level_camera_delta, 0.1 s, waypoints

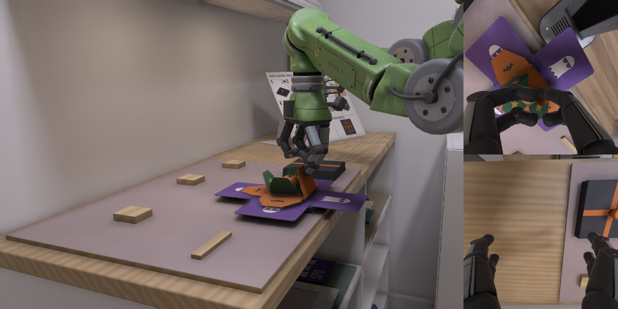R 232 167 1238, 0 100 0, -43 0 -90, 126, tips 19 -82 142, 18 81 142, -18 81 142, -18 -81 142. L 141 185 819, 0 100 0, 43 0 -90, 0, tips 0 0 147, 18 -11 109, -18 -11 108, -18 11 108. Base. Camera 1124, 0 18 98, 100 2 0

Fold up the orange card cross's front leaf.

R501500500500500500499t500501501i500500500m500500500r500500500 L490502504500500500500t500499500i500500500m500500500r500500500 B500500500
